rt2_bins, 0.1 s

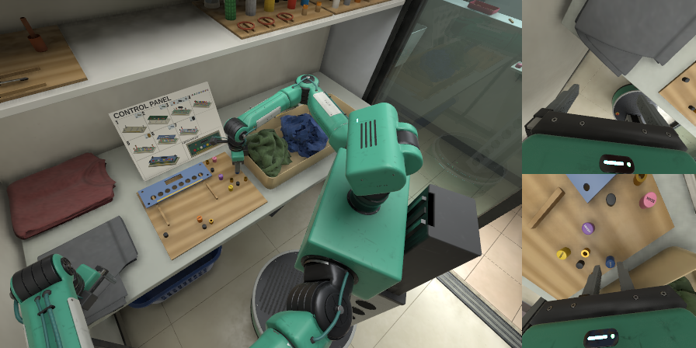R 512 -208 907, -1 0 -100, 54 -84 0, 30. L 584 443 1021, 1 0 -100, 0 -100 0, 110. Base. Camera 180 417 1752, 20 -59 -78, -91 -40 6

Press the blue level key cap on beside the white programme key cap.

0 128 128 128 128 128 128 185 128 128 128 128 128 128 0 128 128 128
